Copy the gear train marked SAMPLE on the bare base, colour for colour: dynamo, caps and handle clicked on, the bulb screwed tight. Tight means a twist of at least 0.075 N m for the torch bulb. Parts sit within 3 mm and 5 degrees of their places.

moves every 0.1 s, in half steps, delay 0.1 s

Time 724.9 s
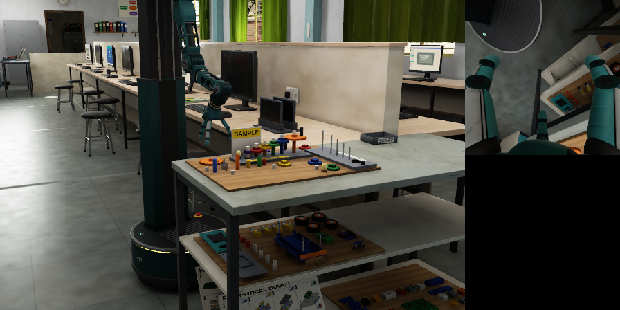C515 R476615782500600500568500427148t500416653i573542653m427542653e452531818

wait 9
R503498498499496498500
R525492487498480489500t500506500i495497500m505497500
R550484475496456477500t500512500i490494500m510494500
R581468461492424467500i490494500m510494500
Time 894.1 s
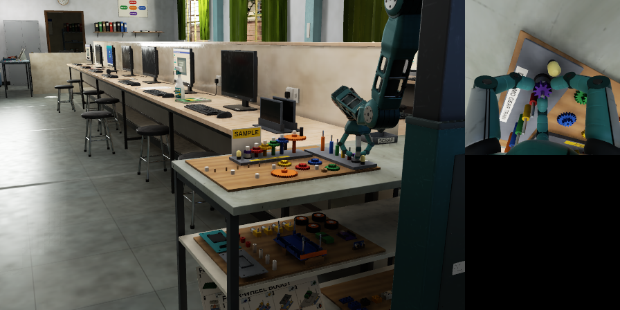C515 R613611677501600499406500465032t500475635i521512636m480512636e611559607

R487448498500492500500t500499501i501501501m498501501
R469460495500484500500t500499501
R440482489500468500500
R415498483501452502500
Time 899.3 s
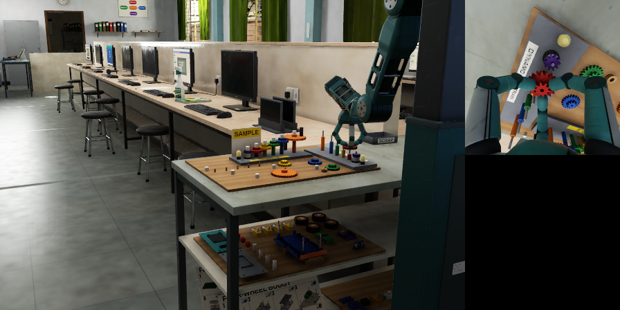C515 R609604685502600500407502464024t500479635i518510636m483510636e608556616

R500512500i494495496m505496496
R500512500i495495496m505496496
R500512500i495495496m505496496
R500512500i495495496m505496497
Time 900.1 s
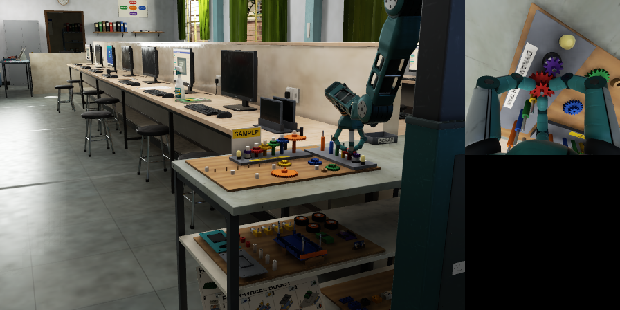C515 R609609685502600500407502464024t500479635i518510635m483510635e608556615

Ri495495497m505496497
Ri495495496m504496497
Ri495495496m504496497
Ri496495497m504496498
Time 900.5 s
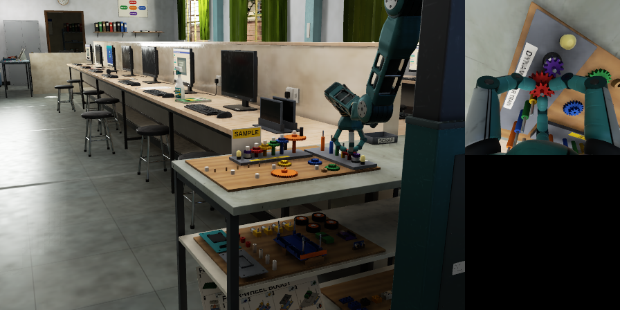C515 R609609685502600500407502464024t500479635i518510635m483510635e608556615

Rt500501499i498498499m502498499
R500500500t500499500i500500501m500500501
Ri501501500m499501500
Rt500498500i501501500m498501500
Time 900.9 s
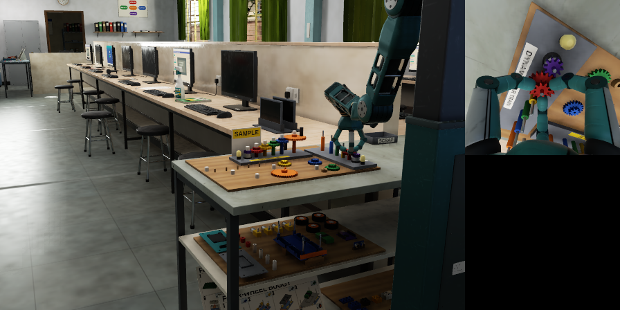C515 R609609685502600500407502464026t500478635i519511636m482510636e608556615

Rt500497500i502501500m498501500
R500500500t500496500i503502500m497502500
R500480500
R500456500t500499500
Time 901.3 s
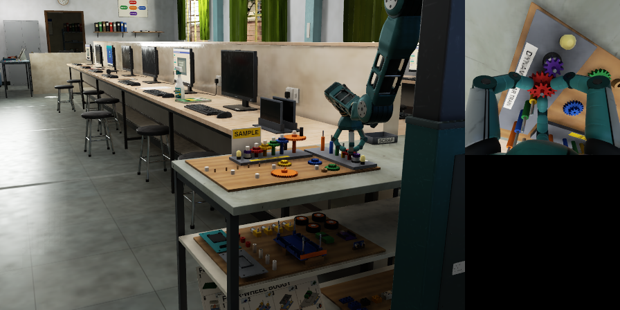C515 R609608685502600500407501464033t500474635i521512636m479512636e608556615

R486450499500494500500t500499500m498501500
R468462498500486500500t500499501m498501501
R439482495500472500500i501501501
R413500491498458501500
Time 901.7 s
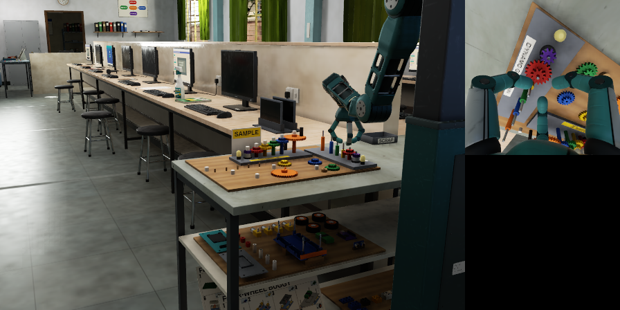C515 R603600685502600501411502455036t500473636i522513636m477513636e606556615

R398512489498452501500
R393516489498450501500
R394516491499450503500
R394516491499450503500
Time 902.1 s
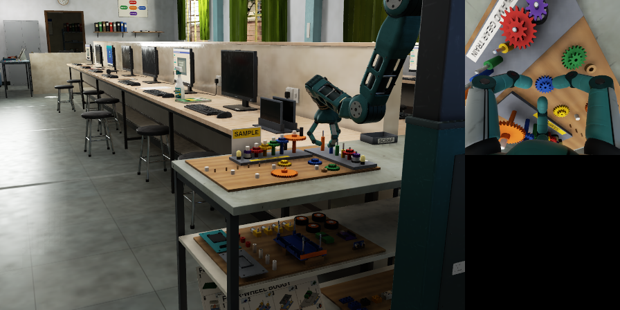C515 R581603683501600500432501426037t500473636i523513637m477513636e600556613

R394518491501450502500
R396520490501450502500
R396522490499450503500
R399524491499452503500
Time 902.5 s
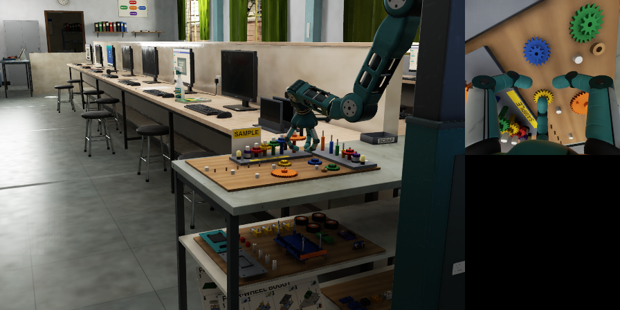C515 R559607681501600500463500407037t500473636i523513637m477513636e593554613

R420526492501462502500
R446528495501474502500
R473520498499488503500
hold
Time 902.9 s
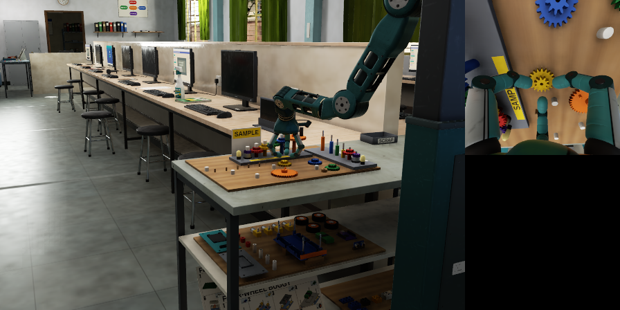C515 R547612680501600500482500402037t500473636i523513637m477513636e588552614

R500502500501500502500
hold
hold
R501514502
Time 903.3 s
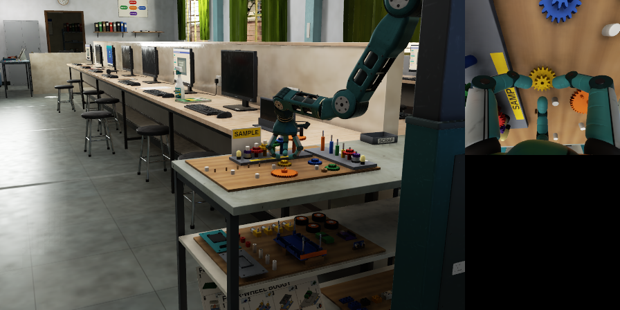C515 R546612680500600500482500402037t500473636i523513637m477513636e588552614

R501530502t500502500i498499500m501499500
R503530501t500506500i496497500m504498500
R500520500
R500510500i496497500m504498500
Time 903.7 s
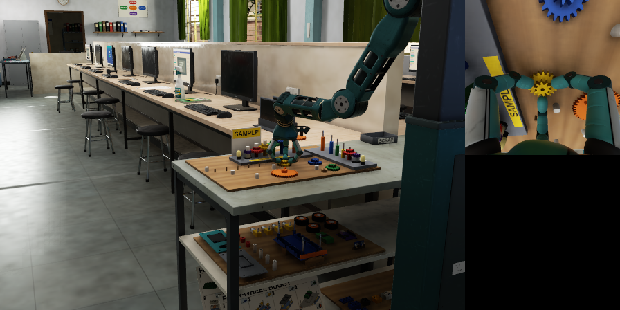C515 R547617680500600500482500402029t500478636i520512637m480512636e588552615

Rt500503500i496498500m504498500
Rt500498500i499500500m501500500
Rt500500499i497498498m503498498
Rt500502498i494497496m506497496
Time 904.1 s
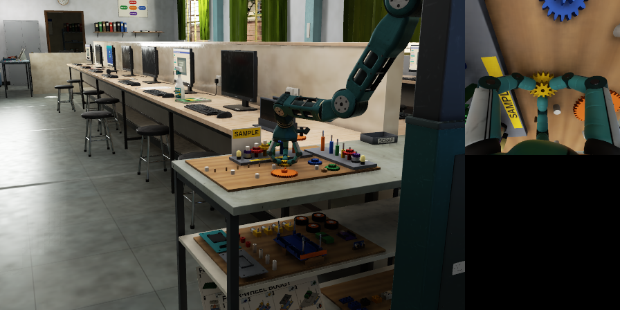C515 R547618680500600500482500402027t500478636i519511637m481511637e588552615

Rt500504497i493496495m507496495
R505486501i494497497m506497497
R511468503500504500500t500501499i496498498m504498498
R530458508500516500500
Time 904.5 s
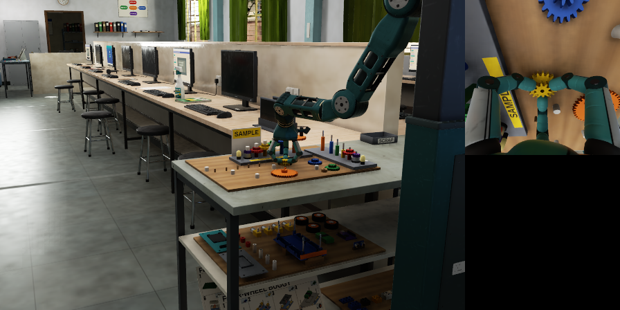C515 R548615680500600500481500402025t500480635i518510636m482510635e589552614

R555460514500528500500
R574464519500534500500
R580468520500538500500t500502499i495497497m505497497
R580470520500538500500i494497497m506497497
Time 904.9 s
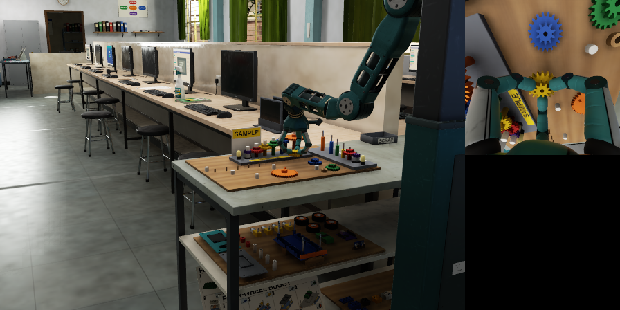C515 R561607683499600500460500408025t500479635i518510636m482510635e594554614

R580470520499538498500t500503499
R581470519499540498500t500502499i495497497m505497497
R580470520499540498500i494497497
R580472520500538500500t500501500i496498498m504498498
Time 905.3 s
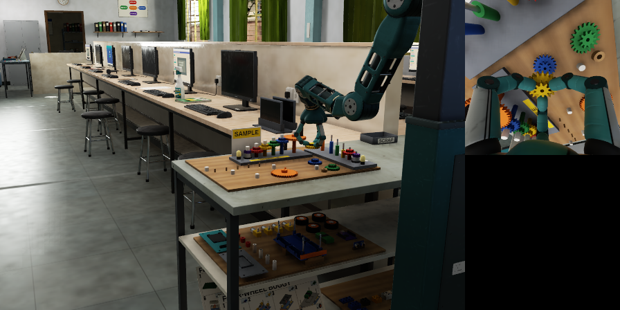C515 R578601687500600500436500423025t500479635i518510636m482510635e598554617

R581472522500538500500
R580474520499538498500
R580476520499538498500
R577480519499538498500t500502499
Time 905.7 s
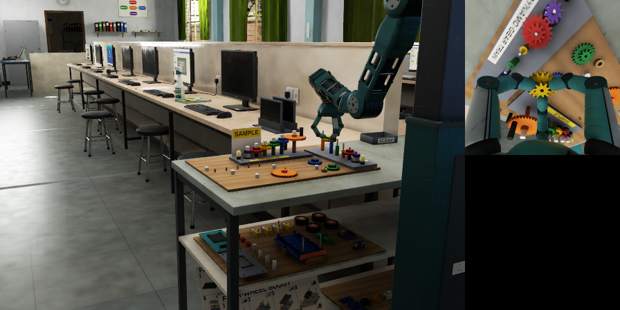C515 R594596691499600500417500444025t500479636i518510636m482510635e603553621

R571484518499536498500
R549504512499524498500
R525526506500512500500
R507528500
